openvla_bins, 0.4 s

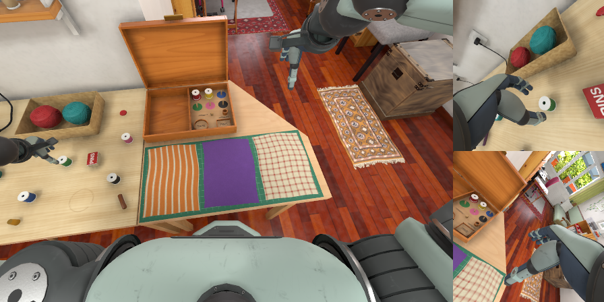R 145 -191 436, 0 47 88, 0 -88 47, 81, tips 13 -10 103, 18 89 104, 3 90 105, -11 90 102. L -577 13 605, 0 47 88, 68 65 -35, 50, tips 12 -8 105, 20 -70 105, 6 -70 105, -8 -34 55. Base. Head 0 62. Camera 1363, 0 -47 -88

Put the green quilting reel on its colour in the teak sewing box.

128 128 128 128 128 128 255 128 128 128 128 128 128 128 128 128 128 128 128 128 130 131 128 128 128 157 128 128 128 128 128 128 128 128 128 128 128 128 128 128 128 128 128
